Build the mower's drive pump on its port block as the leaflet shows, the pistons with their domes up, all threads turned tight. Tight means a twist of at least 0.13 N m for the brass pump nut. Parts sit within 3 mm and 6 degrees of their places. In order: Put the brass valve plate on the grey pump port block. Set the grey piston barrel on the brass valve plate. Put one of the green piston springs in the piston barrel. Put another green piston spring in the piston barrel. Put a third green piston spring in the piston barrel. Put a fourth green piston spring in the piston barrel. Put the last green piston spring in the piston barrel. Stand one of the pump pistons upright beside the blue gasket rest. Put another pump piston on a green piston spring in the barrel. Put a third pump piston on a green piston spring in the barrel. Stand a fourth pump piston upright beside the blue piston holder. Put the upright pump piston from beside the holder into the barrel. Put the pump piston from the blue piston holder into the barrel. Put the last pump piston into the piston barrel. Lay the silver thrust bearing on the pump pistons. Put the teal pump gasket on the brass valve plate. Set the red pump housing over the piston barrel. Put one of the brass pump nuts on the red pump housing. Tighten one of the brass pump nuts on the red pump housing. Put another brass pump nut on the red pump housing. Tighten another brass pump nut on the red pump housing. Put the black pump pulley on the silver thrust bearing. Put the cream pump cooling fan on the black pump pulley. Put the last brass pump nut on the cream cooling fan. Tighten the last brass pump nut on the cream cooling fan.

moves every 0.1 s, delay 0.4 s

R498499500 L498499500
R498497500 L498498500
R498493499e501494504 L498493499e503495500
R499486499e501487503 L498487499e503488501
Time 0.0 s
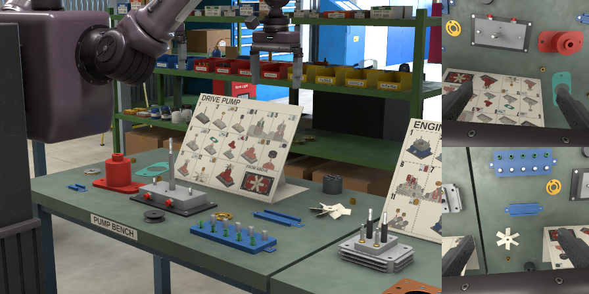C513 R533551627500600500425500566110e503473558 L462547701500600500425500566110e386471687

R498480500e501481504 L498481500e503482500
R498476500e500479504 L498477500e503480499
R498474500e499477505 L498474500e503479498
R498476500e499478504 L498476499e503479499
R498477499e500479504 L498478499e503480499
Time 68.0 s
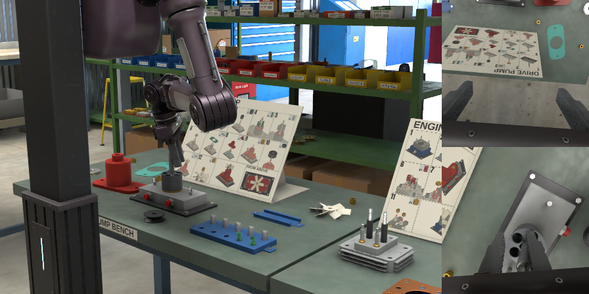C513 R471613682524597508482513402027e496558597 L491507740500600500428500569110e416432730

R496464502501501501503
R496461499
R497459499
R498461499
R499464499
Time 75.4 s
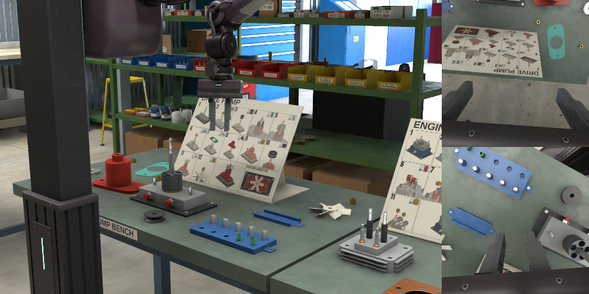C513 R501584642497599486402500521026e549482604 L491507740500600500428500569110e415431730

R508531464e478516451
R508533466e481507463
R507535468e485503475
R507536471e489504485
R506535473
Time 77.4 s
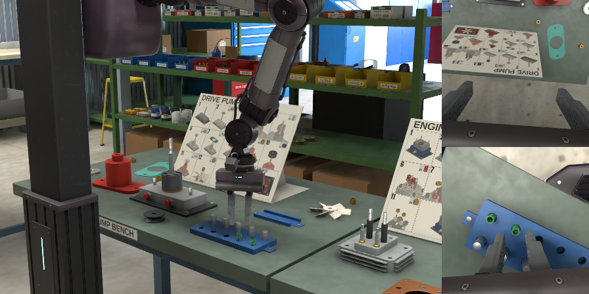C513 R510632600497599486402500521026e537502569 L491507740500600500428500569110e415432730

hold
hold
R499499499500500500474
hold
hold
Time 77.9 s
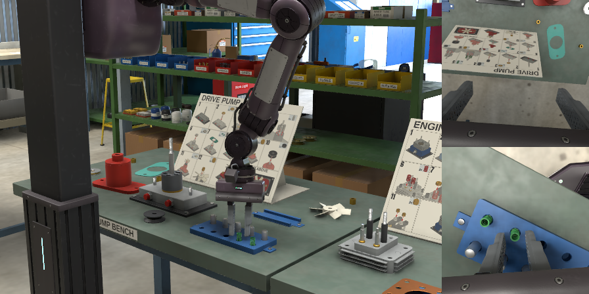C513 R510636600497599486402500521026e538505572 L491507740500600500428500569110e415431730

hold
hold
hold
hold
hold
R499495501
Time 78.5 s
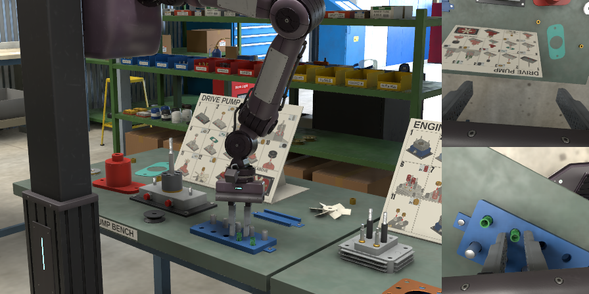C513 R510636600497599486402500521011e537505572 L491507740500600500428500569110e415432730

R498489503
R494482511500499500500
R489475522500497500500
R485473532500496500500
R483475541500495500500
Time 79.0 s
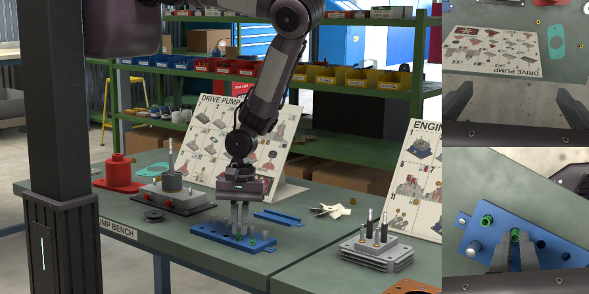C513 R510634601497599486402500521010e537504571 L491507740500600500428500569110e415432730

R483478546499495499500
R484480547499495499500e513517549
R484482548500495500500e510515553
R484484549500494500500e506514555
R483486549500494500500e502513558
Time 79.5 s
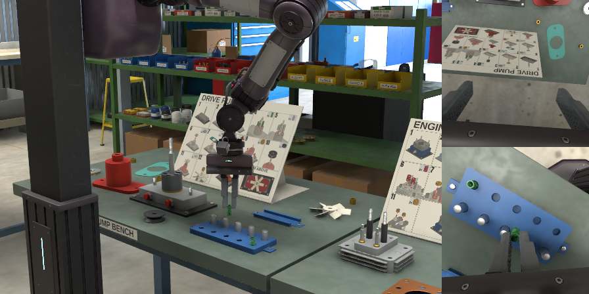C513 R503621619498599486401500513010e541507580 L491507740500600500428500569110e415432730

R483488549500495500500e498509559
R482489550500495500500e496499564
R481490550500495500500e492488569
R481491550500495500500e487482568
R480492549500495500500e482486559
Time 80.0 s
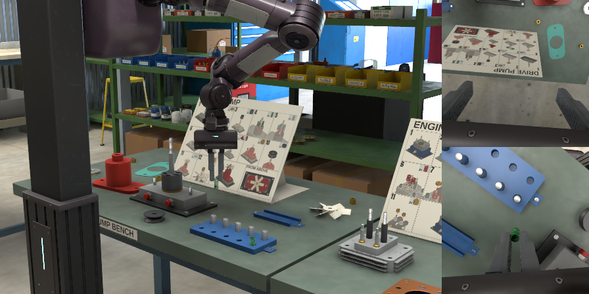C513 R495613646500599486400500503010e544514610 L491507740500600500428500569110e415431730

R477494547500495500500e477487554
R474496546500495500500e472492549
R470499540501495500500e469500541
R464502532501495500500
R460505516501495500500e469503530
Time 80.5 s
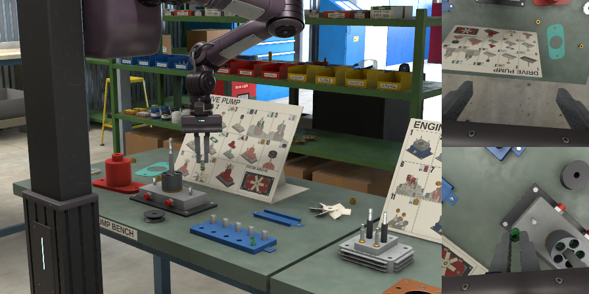C513 R485608674501599486400500494010e536507645 L491508741500600500428500569110e415431730

R461508501500495500500e472500525
R471507493500496500500
R483505490500498501500
R493503492
hold
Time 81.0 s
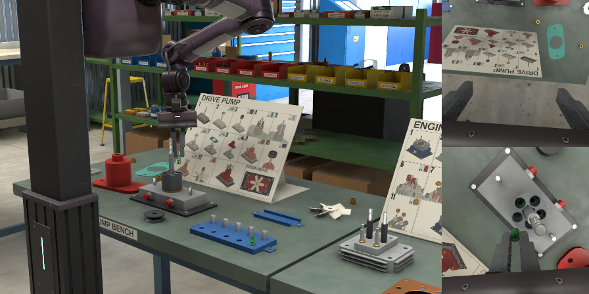C513 R466611688503599486401501484010e519507664 L491508741500600500428500569110e415431730

hold
hold
hold
hold
hold
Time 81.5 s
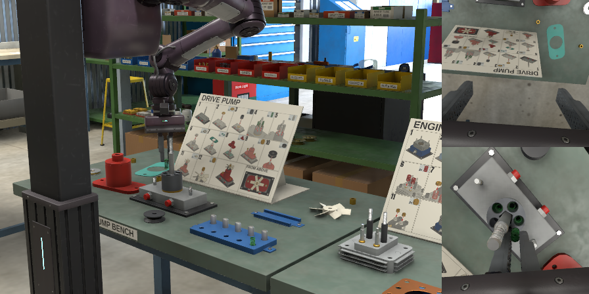C513 R461612685502599486402500482010e517509665 L491507741500600500428500569110e415431730

R501499498
hold
hold
hold
R501500500
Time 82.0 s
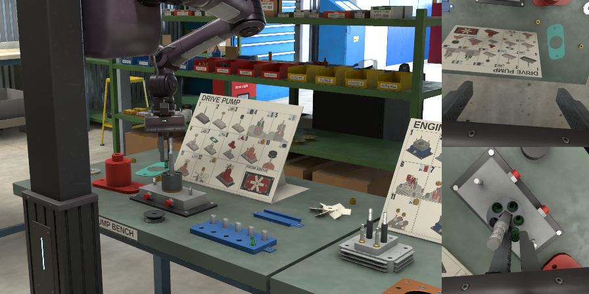C513 R461612685502599486402500482010e517509665 L491507741500600500428500569110e415431730

R504501500
R506503500
R506505501
R504507500
R501507499
R500508499
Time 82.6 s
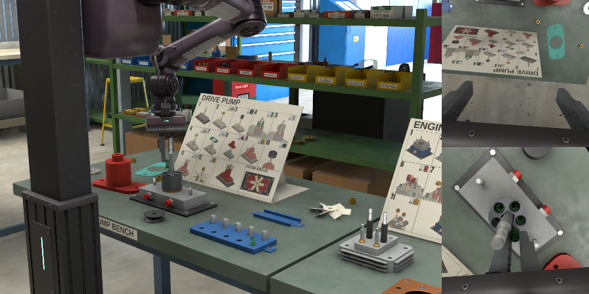C513 R463612686502599486402500482010e518509664 L491507741500600500428500569110e415431730

R499508499
R500507499
R500504499
hold
R500500499
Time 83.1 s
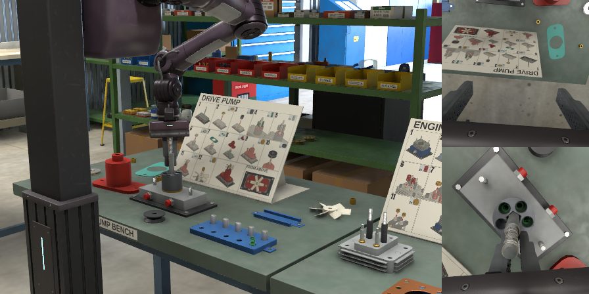C513 R464617686502599486402500482010e517511664 L491507741500600500428500569110e415431730

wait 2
R499499499500500499510
R499499499500500499507
hold
R500500499
hold
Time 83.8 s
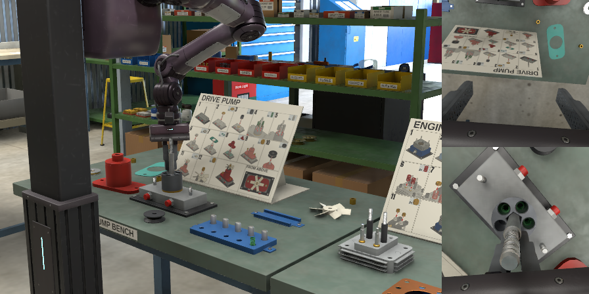C513 R464618686502599486402500482010e516512664 L491507741500600500428500569110e415431730

hold
R500499499
R500495499
R501489501501499500500
R505484505500494500500
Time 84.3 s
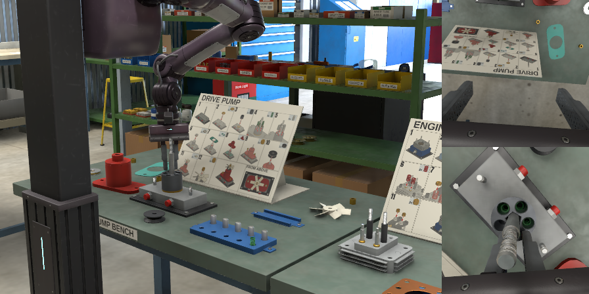C513 R464619686503599486402500482017e516512664 L491507741500600500428500569110e415431730

R512481509500487500509e505479504
R523484510500478500500
R531489506500472500500
R534493494500469500500
R533496481500467500500
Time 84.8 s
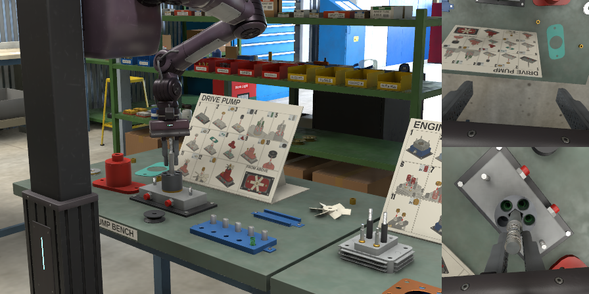C513 R466613688504599486403500476017e518507665 L491507741500600500428500569110e415431730

R529499471500467500500e519481486
R524501466500467500500e519484484
R521502463500467500500e523497475
R519504462500467500500e527509465
R517505461500467500500e528515457
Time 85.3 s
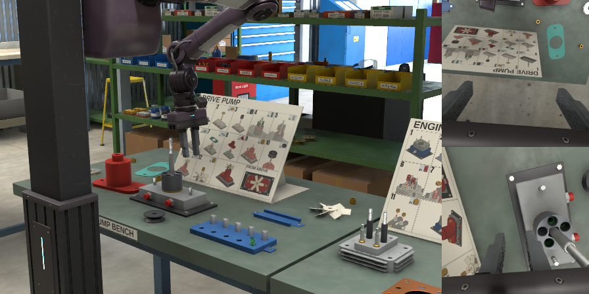C513 R483609685510599490431500428026e527495660 L491508741500600500428500569110e415431730

R516504461500467500500e526515451
R514505461500467500500e524514445
R513505461500466499500e520512440
R513505461500466499500e516506434
R512505462500467500500e511494438
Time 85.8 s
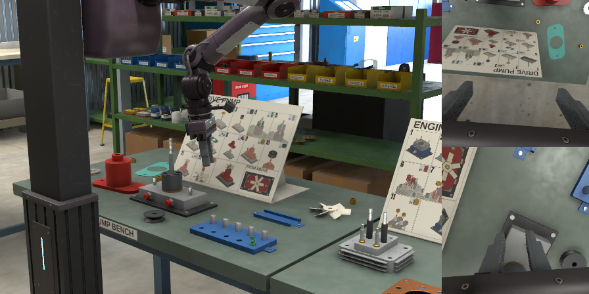C513 R493611665514599498487500401026e541499640 L491507741500600500428500569110e415431730

R510505465500470500500
R509505470500473500500
R508505472500475500500e498491447
R507505472500475500500e490498433
R508505470500474500500e483497430
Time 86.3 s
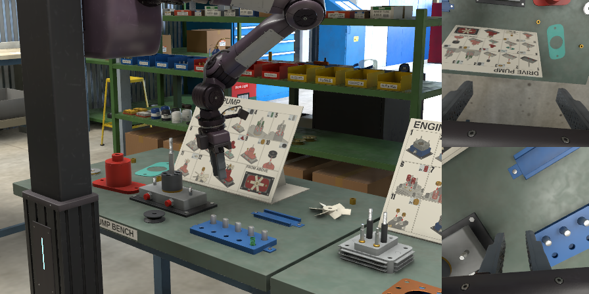C513 R501614644512599506547500412026e548499608 L491507740500600500428500569110e415431730

R509505468500472500500e477495437
R509506465501470500500e472492442
R509507463501468500500e470490449
R511507462500467500500
R512508462500466500500
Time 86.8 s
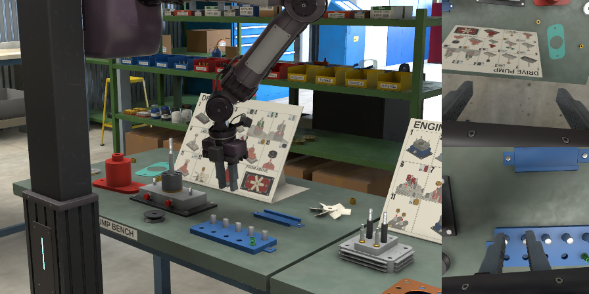C513 R506617628508599511583500444026e541496575 L491507740500600500428500569110e415431730

R513509462500466499500e485489482
R513510462500467499500e493489492 Le503499502
R513510464500468500500e499492498 Le503502501
R510508470500474500500e500496498
R507505480500482500500e500499499
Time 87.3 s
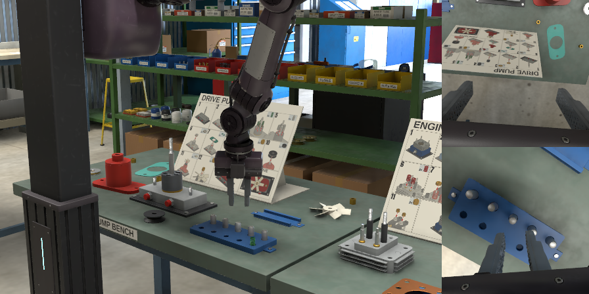C513 R512621607500599514600500501026e527490554 L491507740500600500427500569110e415431731

R504502489499490500500e501501500
Re501501500
hold
hold
hold
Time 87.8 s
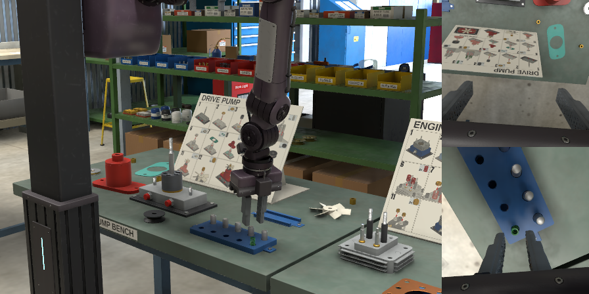C513 R518626591494599513589500547026e526487553 L492507740500600500428500569110e415432731

hold
hold
R498500501
hold
hold
hold
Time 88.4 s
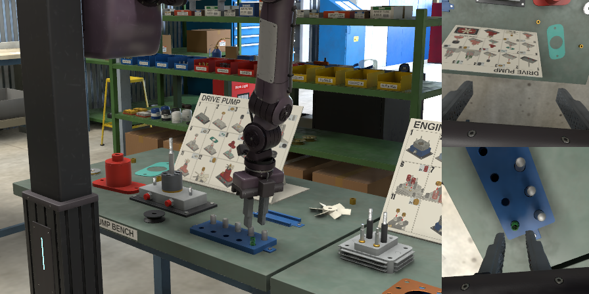C513 R518626591493599512588500548026e526487553 L491507740500600500428500569110e415432731

R498503500
R498507500
R499513500
R499517500
R499517500
R498514499
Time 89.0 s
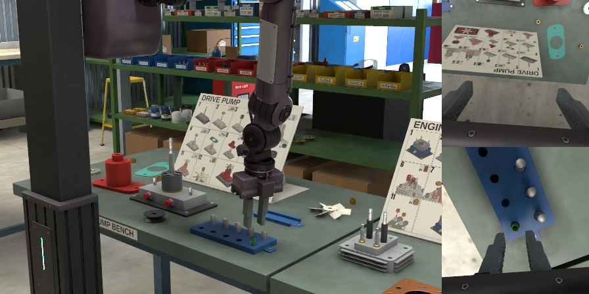C513 R518627591493599512588500548026e527489554 L491507740500600500428500569110e415432731

R498508500
R498503500
R499501500
hold
hold
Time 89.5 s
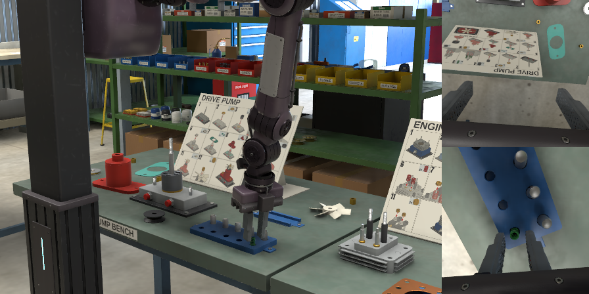C513 R518636591493599512588500548026e531495560 L492508740500600500428500569110e415432731

R499499500501500500474
hold
hold
hold
hold
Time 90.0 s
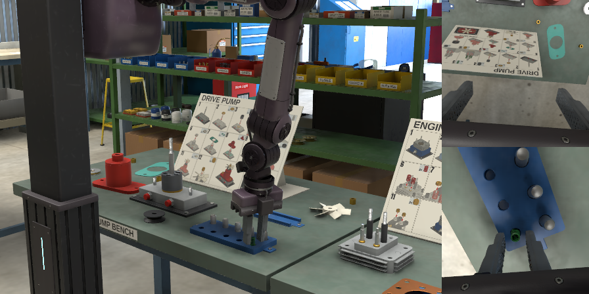C513 R518636591493599512588500548026e531496560 L491507740500600500428500569110e415432731

hold
hold
hold
R498496500
R496491502500498499500
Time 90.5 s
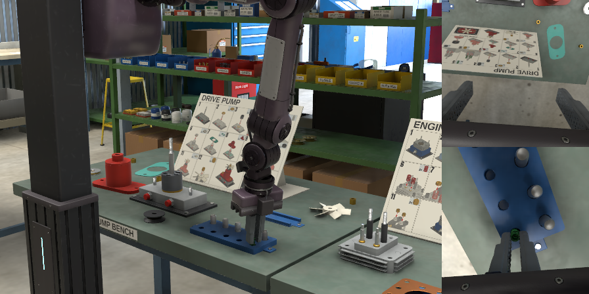C513 R518636591493599513588500548010e531495560 L491507740500600500428500569110e415432731

R489485508500494499500
R480482516500490500500
R474482526500485500500
R471483535500481500500
R473485541499480500500
R476487544499479501500
R479488545500479501500
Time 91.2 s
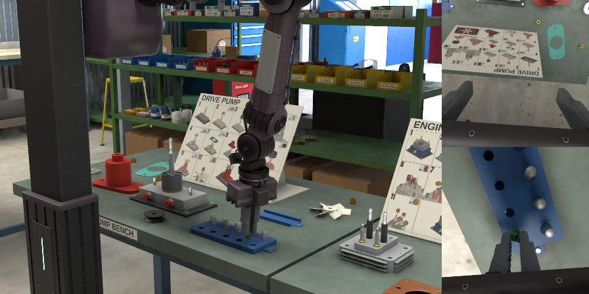C513 R512630596493599512582499557010e530492557 L491507740500600500428500569110e415432731

R480488546500479500500
R480489546500479500500
R482489547500479500500
R482490547500479500500e516520554
R482491547500480500500
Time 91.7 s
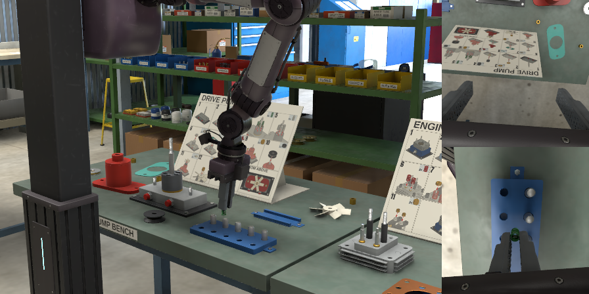C513 R500622620488599508554500584010e537501569 L492508741500600500428500569110e415432731

R483491547500480500500
R482491547500479500500
R481491547500479500500
R479492546500480500500
R477493545500479499500
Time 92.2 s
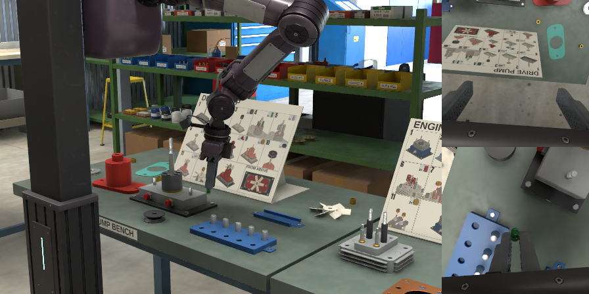C513 R491617646486599503517500599010e544512597 L491507741500600500428500569110e415432731

R475494543500479499500
R473495540500480500500
R472496533500482500500
R477498523500487500500e481494538
R484499512500492500500e488489527
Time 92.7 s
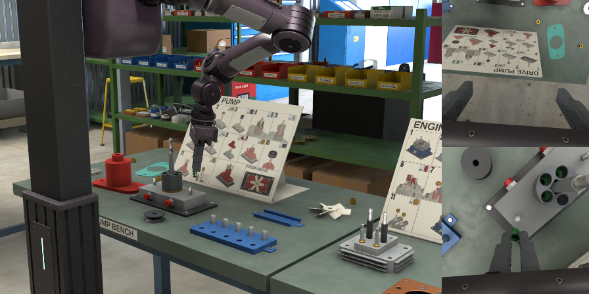C513 R481613672487599497476500597010e539517630 L491507741500600500428500569110e415432731

R492500504501496500500e495492513
hold
hold
hold
hold
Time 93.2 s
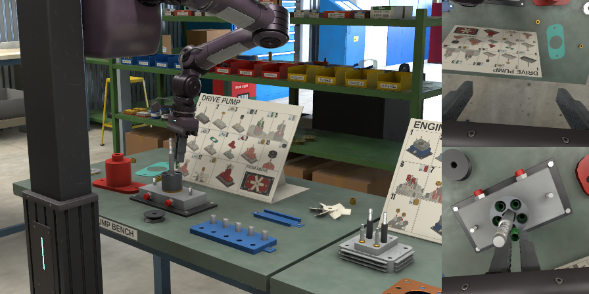C513 R469612686488599493453500588010e531514648 L491507741500600500428500569110e415432731

hold
hold
R500499499
hold
hold
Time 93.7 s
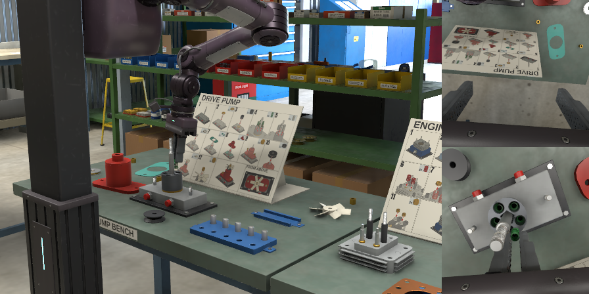C513 R469612685488599494452500588010e531514648 L491507741500600500428500569110e415432731

hold
R501500498
R502501496
R502503494
R502505493
R501506495
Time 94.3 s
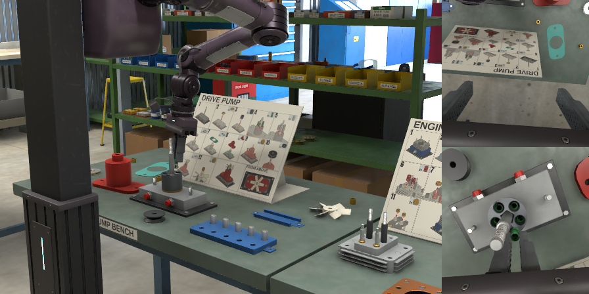C513 R470612685488599494452500588010e531514648 L491507741500600500428500569110e415432731

R500507498
R500508499
R500509499
R499507499
R499504499
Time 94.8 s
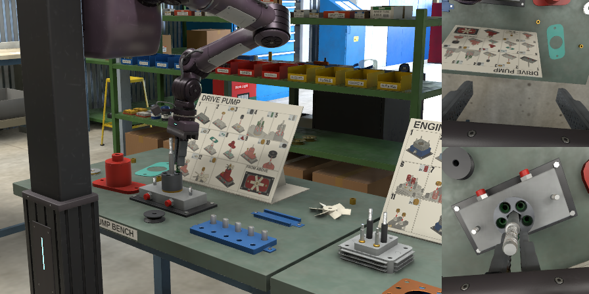C513 R471615683488599494452500588010e531515646 L491507741500600500428500569110e415432731

hold
hold
hold
R499500499500500500510
R499500500500500500507
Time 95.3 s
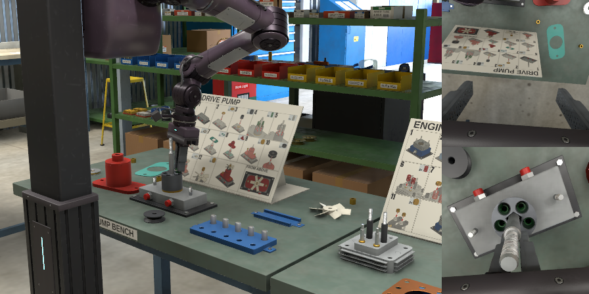C513 R471618683488599494452500588010e531517646 L491507741500600500428500569110e415432731

hold
R500499499
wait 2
R500497499
R501492500
R506487498500503500500
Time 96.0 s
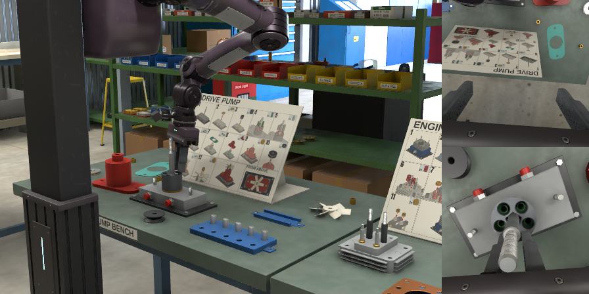C513 R471619683488599494452500588017e531517646 L491507741500600500428500569110e415432731

R514484493500508500500
R522487483500515500511
R528494472500523500500
R528500462500527500500
R524505454500528500500
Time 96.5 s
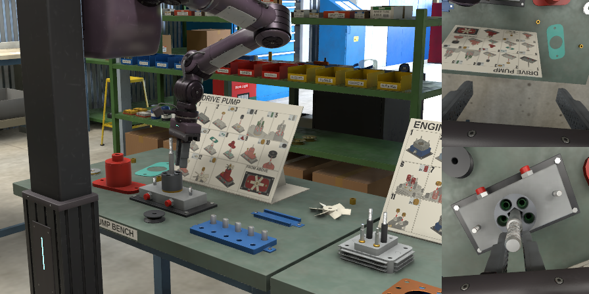C513 R474614682487599494457500590017e534514643 L491507741500600500428500569110e415432731

R518509451500529500500
R513512450500529500500
R511513451500529500500
R511515451500529500500
R511517453500528500500
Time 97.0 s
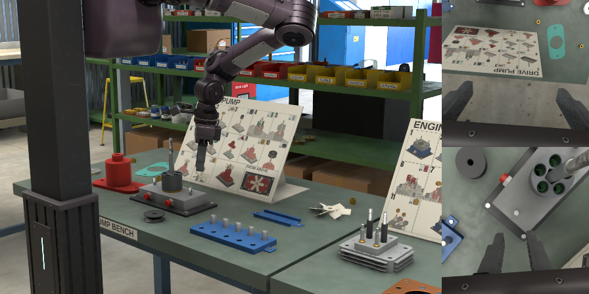C513 R487614661486599501506500600028e544512614 L491507740500600500428500569110e415432731

R511519456500527500500
R510517464500522500500
R508512475500515499500
R504506487500509500500
R500502496
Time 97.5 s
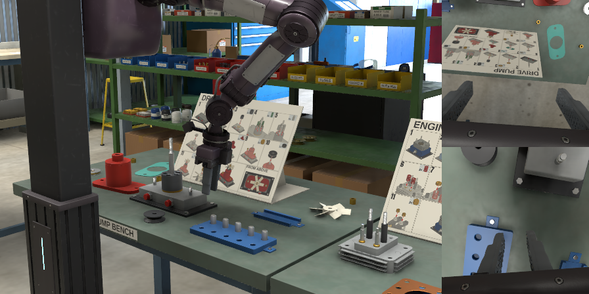C513 R493623635488599508557500582028e541509582 L491507740500600500428500569110e415432731

hold
hold
R499499500
hold
hold
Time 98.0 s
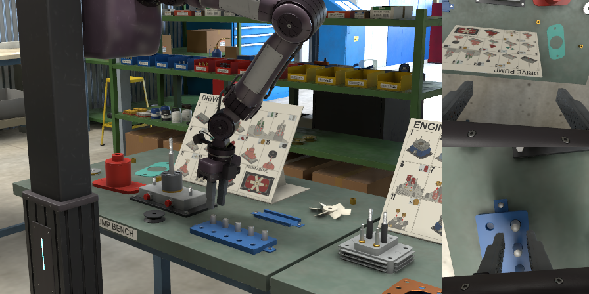C513 R496627628489599509569501572028e539507576 L491507741500600500428500569110e415432731

R498499501
hold
hold
hold
hold
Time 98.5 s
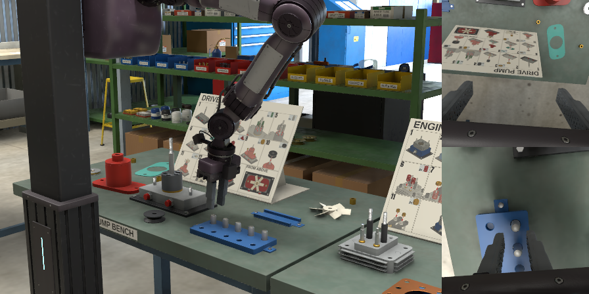C513 R496627628489599509569500573028e539507576 L491507740500600500428500569110e415432731

R499503499
R498508499
R498514500
R498518500
R499517500
R499513500
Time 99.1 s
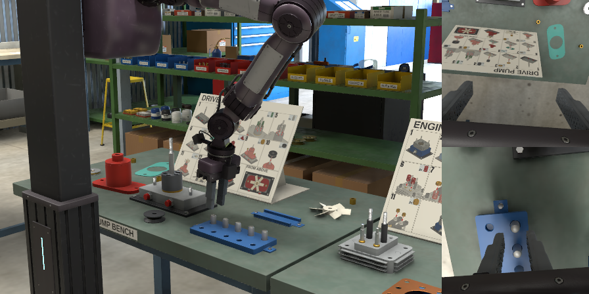C513 R496628628489599510569500573028e539508577 L491507740500600500428500569110e415432731

R499508499
R498504499
hold
hold
R499499500500500499472
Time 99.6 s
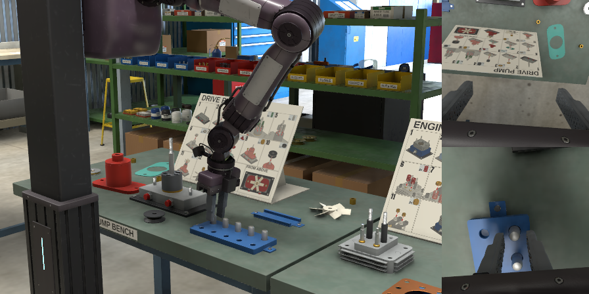C513 R496636628489599509569501573028e539513581 L491507740500600500428500569110e415432731

hold
hold
hold
hold
hold
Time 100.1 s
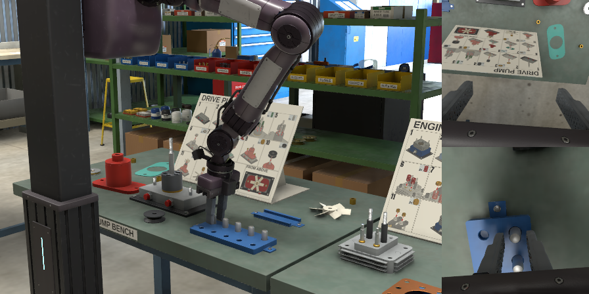C513 R496637628490599509569500573028e539513581 L491507740500600500428500569110e415432731

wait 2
R499496500
R498491502
R495483508
R491476515
R487473524
R483473531e507503524
